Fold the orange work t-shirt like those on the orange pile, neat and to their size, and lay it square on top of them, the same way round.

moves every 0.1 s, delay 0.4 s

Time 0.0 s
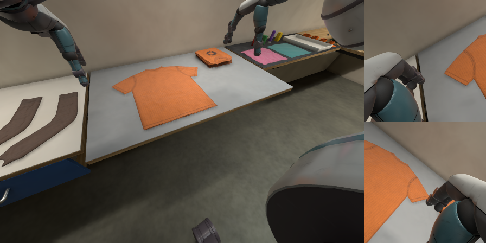C550 R557544380500600500446500584119t521486652i530630654m506630655e654551309 L421550344500600500553500415119t522514652i530370654m506370654e359529240 E468550

hold
B500498499
B501494497
B501488494
B502481491
B502475488
B503470485
B503466483
B503464482
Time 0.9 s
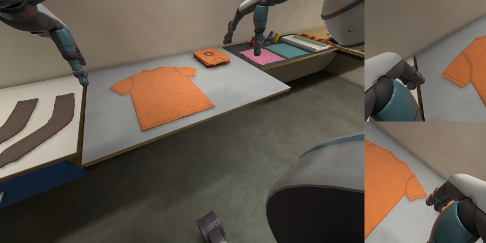C550 R557544380500600500446500584119t521486652i530630654m506630655e654551309 L421550344500600500553500415119t522514652i530370654m506370654e359529239 E468550

B503463482
B503464482
B503465483
B502467484
B502470485
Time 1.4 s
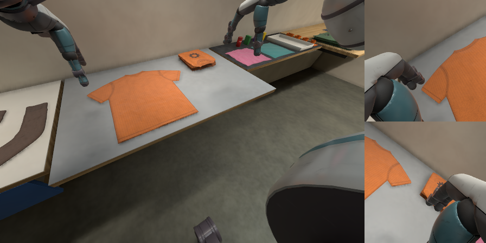C550 R557544380500600500446500584119t521486652i530630654m506630655e652551309 L421550344500600500553500415119t522514652i530370654m506370654e357529238 E468550

B502475487
B502480490
B501486494
B501493497
hold
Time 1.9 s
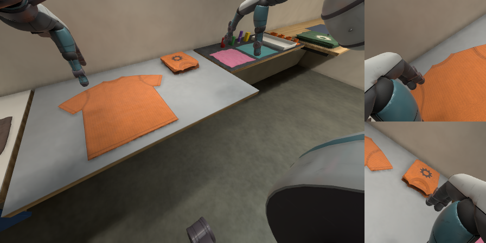C550 R557544380500600500446500584119t521486652i530630654m506630655e652551309 L421550344500600500553500415119t522514652i530370654m506370654e358529238 E468550

hold
hold
hold
hold
E503499
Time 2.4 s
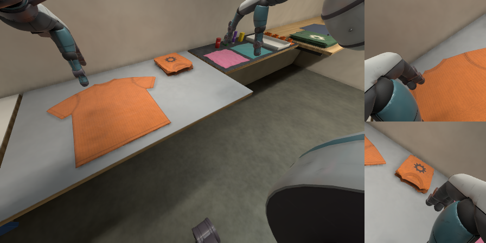C550 R557544380500600500446500584119t521486652i530630654m506630655e654551309 L421550344500600500553500415119t522514652i530370654m506370654e359529240 E468550

E522493
E551483
E579473
E590469
E577473
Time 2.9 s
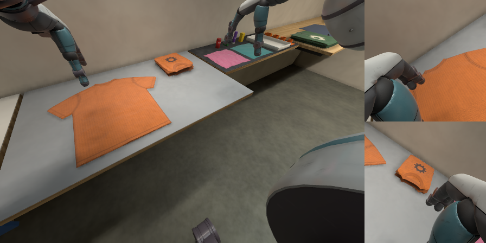C550 R558544380500600500447500584119t521486652i530630654m506630655e655551308 L421550345500600500553500415119t522514652i530370654m506370654e359529241 E468550

hold
hold
hold
hold
hold
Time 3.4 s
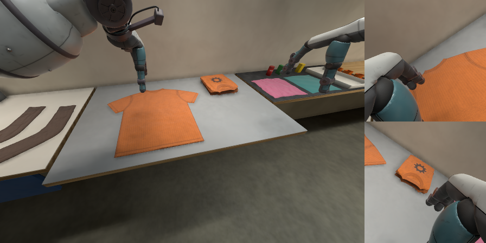C543 R608547348500600500481500598119t521486652i530630654m506630655e672553246 L468552364500600500518500402119t522514652i530370654m506370654e372531290 E489543

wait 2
R499500502500499500500t500502501i500498501m500497500 L501500499500501500500t500498501i500502501m500503500
R497500504500498500500t500506501i500494501m500494500 L502501498500502500500t500494501i500506501m500506500
R494501507500497500500t500509501i500491501m500491500 L505502497500503500500t500491501i500509501m500509500
R491502510500496500500t500510501i500490500m500490500 L507502496500504500500t500490501i500510500m500510500
R488503515500494500500t500510500i500490500m500489500 L510503494500507500500t500490500i500510500m500511500
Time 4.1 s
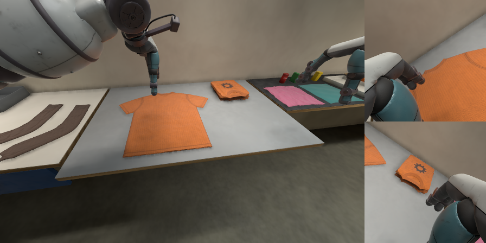C542 R613547342500600500485500599119t521487652i530629654m506630654e673553237 L474553365500600500513500401119t522513652i530371654m506370654e375532296 E492542

R485503518500491500500t500511500i500490500m500489500 L512504492500509500500t499489500i500510500m500511500
R480504522500489500500t500511500i500490500m500489500 L515505490500510500500t499489500i500510500m500511500
R477505525501488500500t500511500i500490500m500489500 L517506489500512500500t500489500i500510500m500511500
R474506529501487501500t500511500i500489500m500489500 L521507487500514500500t500489500i500511500m500511500
R472507532501485501500t500510500i500489500m500489500 L522508486500515499500t500490500i500511500m500511500
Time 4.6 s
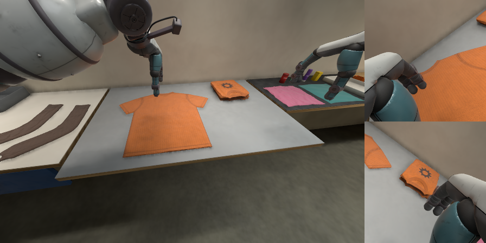C542 R609548348500600499477501597094t522501653i530615655m506616654e673547239 L478554363500600500505500400095t522499653i530385655m506384654e375533296 E492542

R470507533500484501500t500510500i500489500m500489500 L523509486500516499500t500491500i500511500m500511500e503506502
R468508533500484501500t500509500i500495500m500494500 L523510486499516499500t500491500i500510500m500511500e502507502
R468509534501484501500t500507500i500495500m500495500 L523510486500516500500t500491500i500505500m500505500e503508503
R468510533501484501500t500502500i500496500m500496500 L523511486500516500500t500498500i500504500m500504500e505509504
R468511533501484501500t500498500i500499500m500499500 L523512486500516500500t500497500e505510504
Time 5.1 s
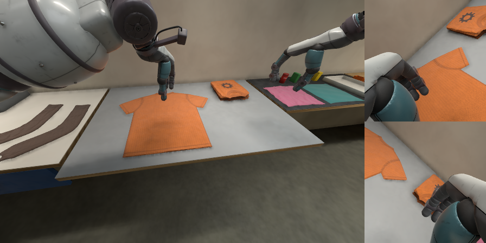C542 R596551362501600499455501589061t522517653i530598655m506598655e671523245 L488557357500600500481500402061t521483653i530402655m506402654e377536297 E492542

R467511532501483501500t500505499i500495499m500498499 L523513486499516499500i500503500e506511504
R467512531501483501500t500501500i500499500m500499500 L523513487499516499500t501492499i500506499m500503499
R467513531501484501500t500502500i500498500 L522513487500516499500t500499500i500500499m499500500
R468514530500484501500t500507499i500496499m500497500 L522515488500516499500i500498500m500499500
R467515530500484500500t500501500i500501500m499500500 L522516488500516499500
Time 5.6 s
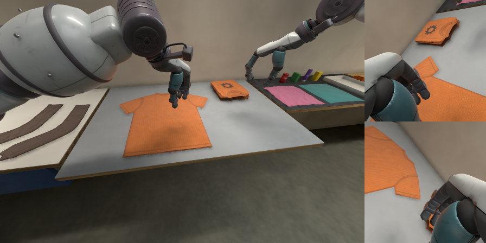C542 R580556379501600499432501573048t522523653i530591655m506592654e659500263 L500563349499600500454500411045t521475653i530411655m506411654e379540299 E492542

R467517529501484500500t500499500m500501500 L521517488499516500500
R467518528501484501500m500501500 L520518488499516500500
R469519527501484501500 L519519490500516499500
R469521526500484500500 L519520490500516499500e507513503
R469524525500484500500 L517522491500516499500
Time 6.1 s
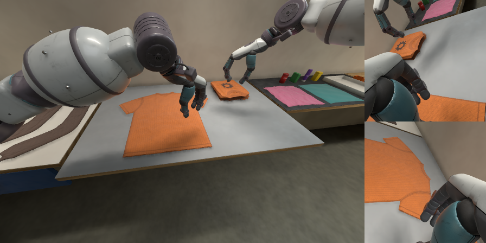C542 R563563394501600499414501550039t522529653i530588654m505589654e645496285 L511570342500600500431500428042t521473653i530411655m506410654e383546302 E492542

R470526524500484500500e467528536 L515522492500516500500
R473529522501485500500e470534533 L514525493499516500500
R476532519501485500500e471537530 L513525494500515499500
R480532515500486500500e472535526 L510524495500514499500e503512500
R484531512500487500500 L506523496500513500500e504515499
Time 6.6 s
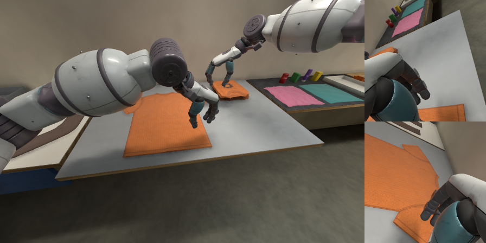C542 R547574408500600500403500523044t521526653i530590655m506590654e627503306 L521581337500600500413500451043t521473653i530411655m506410654e388553304 E492542

R489528508500489500500 L503519498500511500500e504514499
R493525505501491500500 L503517499499509500500
R497521503500493500500 L502513499500508500500
R498515502500494500500 L501510499500506500500
R499511501500496500500 L500507500500504500500
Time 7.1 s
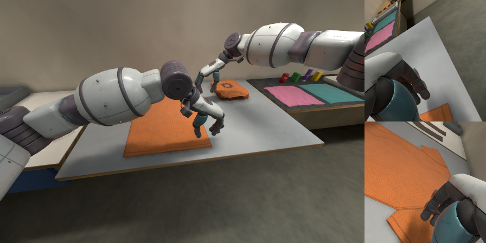C542 R537590416500600500400500498044t521526653i530590655m506590654e612520321 L526593334500600500403500475043t521473653i530411655m506410654e392561305 E492542

R499507500 L500505500
R500503500500499500500 L500502500500501500500
hold
hold
hold
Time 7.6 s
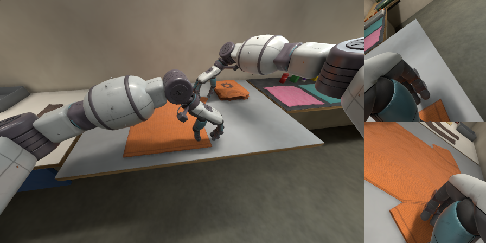C542 R535599418500600500401500487044t521526653i530590655m506590654e605527326 L526599334500600500401500486043t521473653i530411655m506410654e393565304 E492542

hold
R501496499
R502491498
R505482495
R508474491
R513466484
R519463477
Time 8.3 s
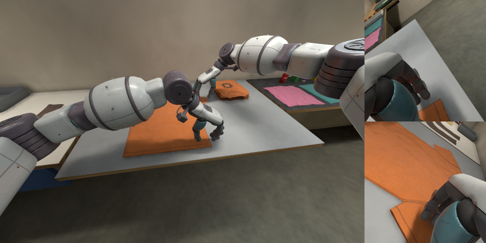C542 R535598418500600500401500486044t521526653i530590655m506590654e605527326 L526599334500600500401500486043t521473653i530411655m506410654e393566304 E492542

R525464469500500500500
R529467464
R531472460
R532476459
R533480457
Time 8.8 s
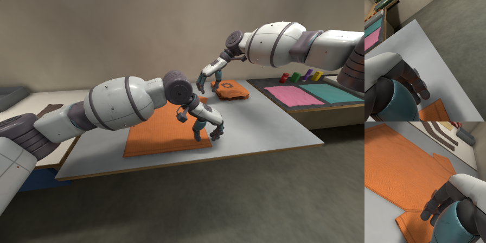C542 R540585411500600500401500486044t521526653i530590655m506590654e614519320 L526599334500600500401500486043t521473653i530411655m506410654e393566304 E492542

R533481457
R533484456
R534485455
R535488454
R534489455
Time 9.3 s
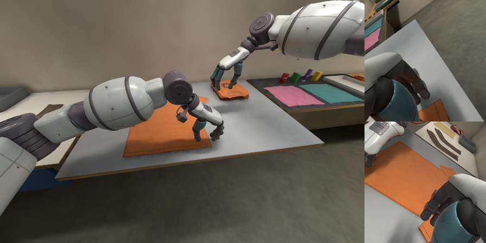C542 R556570391500600501401500486044t521526653i530590655m506590654e636513302 L526599334500600500401500486043t521473653i530411655m506410654e393566304 E492542

R533491456
R531492459
R527494466
R521495473
R514497481
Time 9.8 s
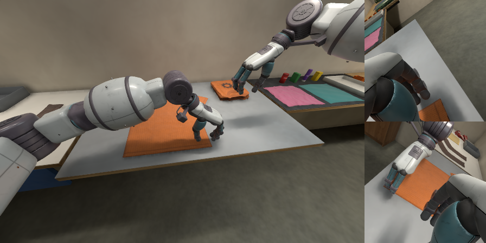C542 R573563368500600501401500486044t521526653i530590655m506590654e655515280 L526599334500600500401500486043t521473653i530411655m506410654e393566304 E492542

R508498489
R504500495
hold
hold
hold
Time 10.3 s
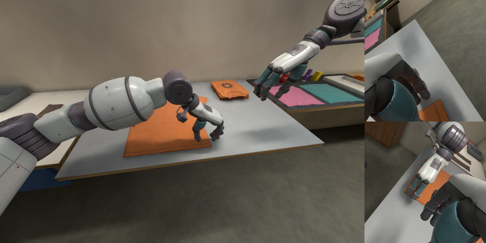C542 R585559351499600501401500486044t521526653i530590655m506590654e665521264 L526599334500600500401500486043t521473653i530411655m506410654e393566304 E492542

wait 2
R501499500
R502499500
R504499500500501500500
R505499499
R506499499501501499500
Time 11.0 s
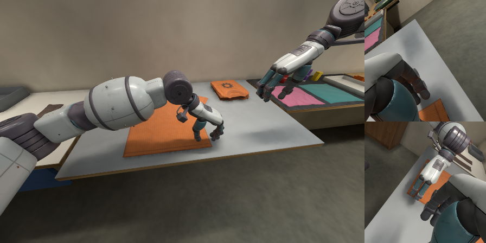C542 R586559350500600500401500486044t521526653i530590655m506590654e665522263 L526599334500600500401500486043t521473653i530411655m506410654e393566304 E492542

R506499499501501499500
R507499499
R509499499500501500500
R510499499500502500500e502498494
R510499498
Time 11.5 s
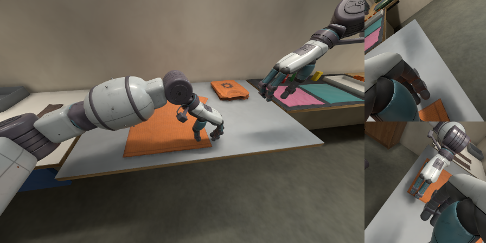C542 R588559350500600501401500488044t521526653i530590655m506590654e666522262 L526599334500600500401500486043t521473653i530411655m506410654e393566304 E492542

R511498498500502500500
R512499498500502500500
R513498498500502500500e503500491
R513499497500502500500e503499491
R513498497500502500500e503500491
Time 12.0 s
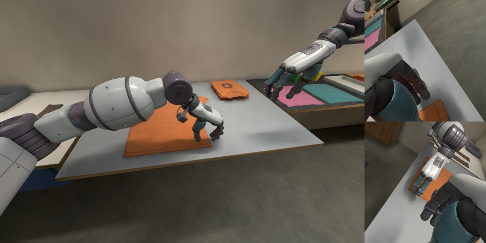C542 R593558349500600501401500490044t521526653i530590655m506590654e667523259 L526599334500600500401500486043t521473653i530411655m506410654e393566304 E492542

R513499497500503500500e503503492
R514500497e503503491
R515500496500502500500e503505492
R515500496500502500500e503505491
R514501496500503501500e503505491
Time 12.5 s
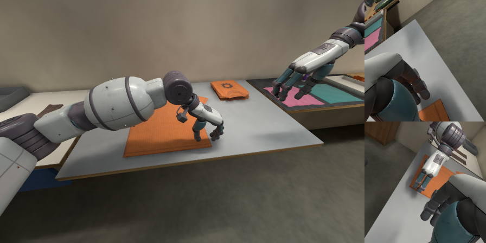C542 R600558348500600501400500494044t521526653i530590655m506590654e669524254 L526599334500600500401500486043t521473653i530411655m506410654e393566304 E492542

R513501496e503506491
R514502496500502501500e503507491
R514503496499502501500e503508491
R513503496499502501500e502508493
R512504496499502501500e502510492
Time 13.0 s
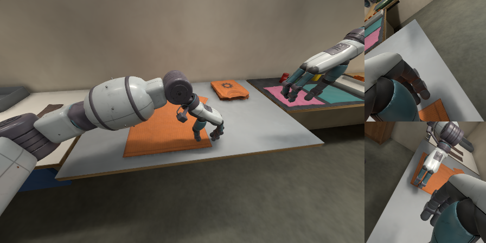C542 R607558346499600501400499498044t521526653i530590655m506590654e670526249 L526599334500600500401500486043t521473653i530411655m506410654e393566304 E492542

R512504496500502502500e502512492
R511505496500502502500
R510505497500501502500
R508506497499501502500
R507506498499500502500 L500500500
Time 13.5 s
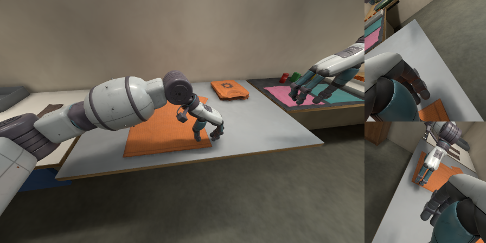C542 R613559344497600500400497502044t521526653i530590655m506590654e672530245 L526599334500600500401500486043t521473653i530411655m506410654e393566304 E492542

R506507498499500503500e501512497
R505507499500500503500e500517499 Le500502500
R503508500500500503500e499518502
R501508501500499503500e499517502
R500514501499499503500e498524505
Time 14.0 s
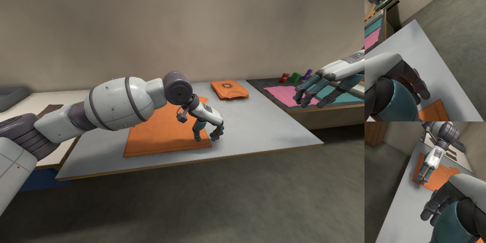C542 R618562342493600500400493503044t521526653i530590655m506590654e673537242 L526599334500600500401500486043t521473653i530411655m506410654e393566304 E492542

R499511503499499503500e498519505
R497510503499498503500e497518508
R495507503500498503500e497514508
R493506503500498503500e497514507
R493506504500497502500e496513510
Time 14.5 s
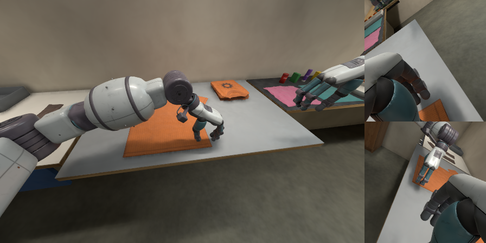C542 R619566342488599499401488503044t521526653i530590655m506590654e673544242 L526599334500600500401500486043t521473653i530411655m506410654e393566304 E492542

R492506505499497502500
R491505506500497502500
R489505506500497502500e495511512
R488504506500496502500e495509513
R487502507500496501500e494507516
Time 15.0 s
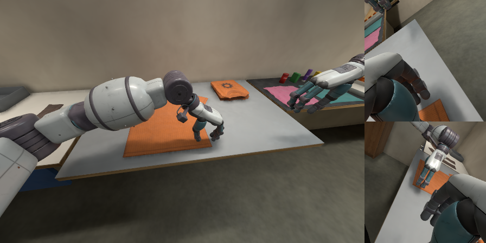C542 R615570344483599498401483498044t521526653i530590655m506590654e671552246 L526599334500600500401500486043t521473653i530411655m506410654e393566304 E492542

R486502508500497501500e494508515
R485501509500497501500e493507517
R484502509e493506517
R483501511500498500500e493504517
R482500511500499499500e492503519
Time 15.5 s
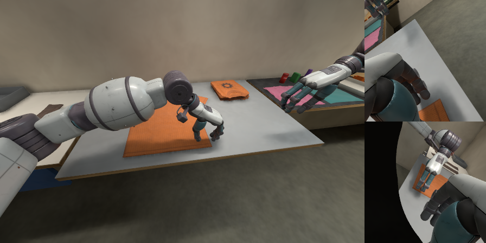C542 R609571348480598496402480492044t521526653i530590655m506590654e668558254 L526599334500600500401500486043t521473653i530411655m506410654e393566304 E492542

R482499512500499498500e491503520
R481498512e492501518
R481498512500500499500e492500518
R481497512500500498500e492499517
R481495512501500498500e491498518
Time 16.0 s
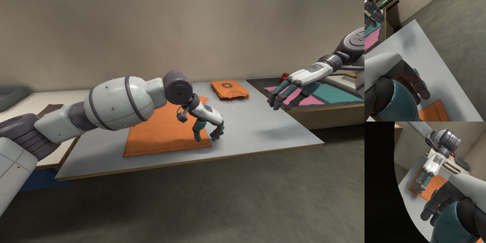C542 R601572352481598495403480489044t521526653i530590655m506590654e665561262 L526599334500600500401500486043t521473653i530411655m506410654e393566304 E492542

R481495511501500498500e491497518
R481495510501500497500e492496516
R481494509501499497500e492495516
R482493509501499498500e492494516
R483493509501500498500e492495515
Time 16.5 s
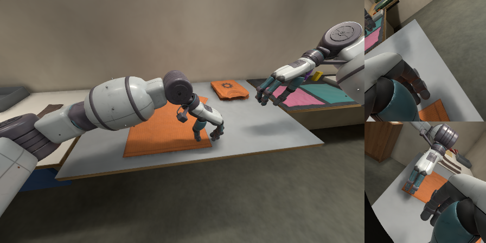C542 R591570359484599495402484489044t521526653i530590655m506590654e660561271 L526599334500600500401500486043t521473653i530411655m506410654e393566304 E492542

R484493508501500497500e492495514
R485493507501500497500e493493513
R485494507501500498500e494492511
R487493507501500498500e494492511
R487493506501500498500e494493510
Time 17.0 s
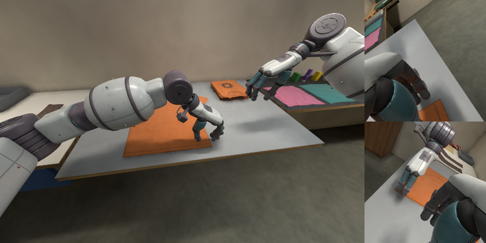C542 R582567364489599496401489488044t521526653i530590655m506590654e656558280 L526599334500600500401500486043t521473653i530411655m506410654e393566304 E492542

R488494505501500497500e494493510
R489494505502499498500e495493508
R490494505502499498500e495494508
R491494504501500498500e496494506
R492495503e496495506
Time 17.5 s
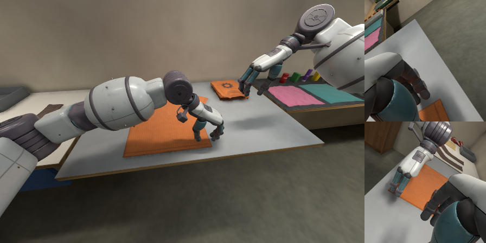C542 R575564367494600497401494487044t521526653i530590655m506590654e652555286 L526599334500600500401500486043t521473653i530411655m506410654e393566304 E492542

R493495503501500498500e496494506
R494497503e497497504
R495496502501500499500e498496503
R497497502
R497498501500500499500
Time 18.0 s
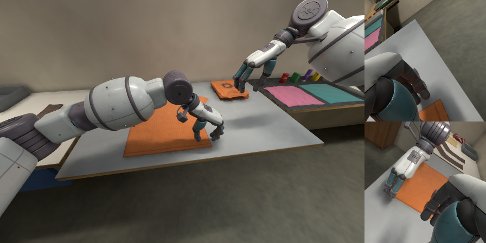C542 R570561369498600499401497486044t521526653i530590655m506590654e649551291 L526599334500600500401500486043t521473653i530411655m506410654e393566304 E492542

R498499501
hold
hold
hold
R498500502
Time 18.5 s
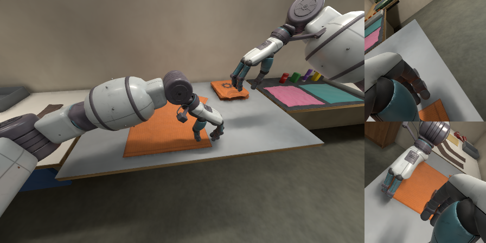C542 R568560370500600500401500486044t521526653i530590655m506590654e648550293 L526599334500600500401500486043t521473653i530411655m506410654e393566304 E492542

R496501505
R493502510
R490504515
R485505521
R481507526e480500521
R479509530
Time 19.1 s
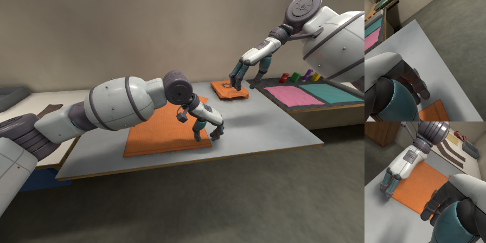C542 R567560372500600500401500486044t521526653i530590655m506590654e647550294 L526599334500600500401500486043t521473653i530411655m506410654e393566304 E492542

R478510532
R477512532
R477514532
R478516531
R478517531e473500519
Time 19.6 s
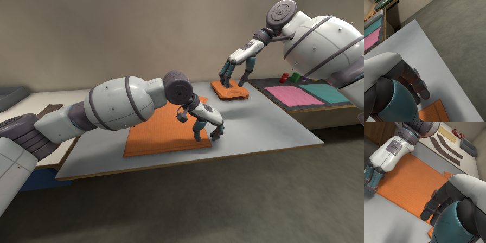C542 R559563384500600499401500486044t521526653i530590655m506590654e638551304 L526599334500600500401500486043t521473653i530411655m506410654e393566304 E492542

R479519530
R480521529
R481525527
R483528525
R485531522
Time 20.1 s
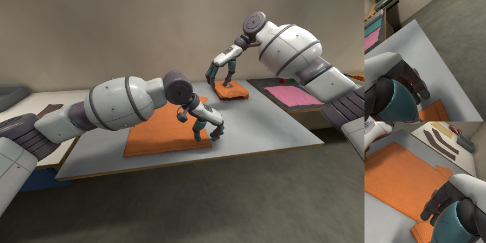C542 R547571401500600499401500486044t521526653i530590655m506590654e623552316 L526599334499600500401500486043t521473653i530411655m506410654e393566304 E492542

R487533519
R490534515e486509505
R493533511
R496527506
R498522503
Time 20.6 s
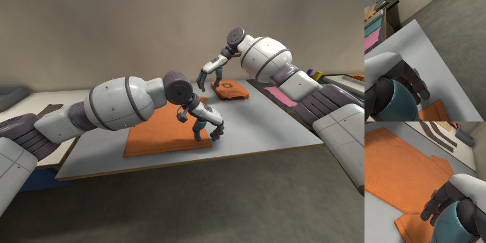C542 R538585413500600499401500486044t521526653i530590655m506590654e608555323 L526599334500600500401500486043t521473653i530411655m506410654e393566304 E492542

R499514501
R499510500
hold
hold
hold
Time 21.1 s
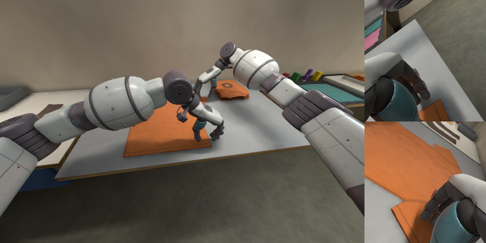C542 R536599418500600500401500486044t521526653i530590655m506590654e603560325 L526599334500600500401500486043t521473653i530411655m506410654e393566304 E492542

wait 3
R500501500500500501500 L500502500
R501502500 L500503500
R501504500500500502500 L501506500
R501504500500500503500 L501507500
R501505500500500503500 L501508500
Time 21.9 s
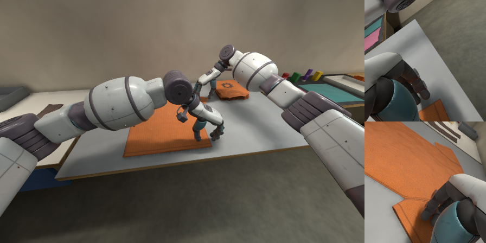C542 R535601418500600500401500486044t521526653i530590655m506590654e603561325 L526599334500600500401500486043t521473653i530411655m506410654e393566304 E492542

R501505500499500503500 L501507500
R500505500 L500506500
R500504500500500501500 L500505500
Le498499499
hold
